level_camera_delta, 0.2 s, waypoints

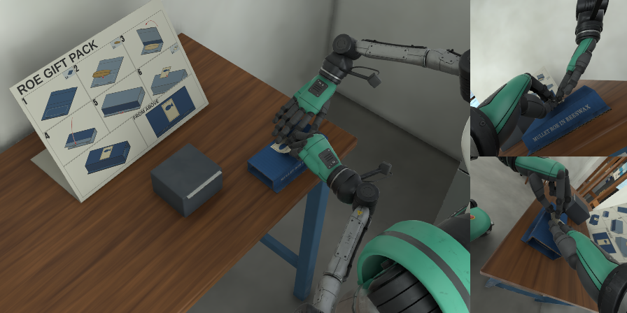R 179 1125 1023, -8 99 -7, -72 -11 -69, 33, tips 55 104 74, 26 147 93, 5 157 97, -18 145 97, -40 123 85. L 135 1072 924, -55 58 61, 35 81 -46, 0, tips 14 -41 124, 23 -51 125, 6 -51 125, -10 -43 56, -22 -42 51. Base. Camera 1953, 0 77 64, 100 1 0

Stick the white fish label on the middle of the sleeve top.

R500506499502499497485t500500500i501497504m499494508r500499500 L498497502500500500501t502490496i498507497m500504498r500500500l500500500 B500500500
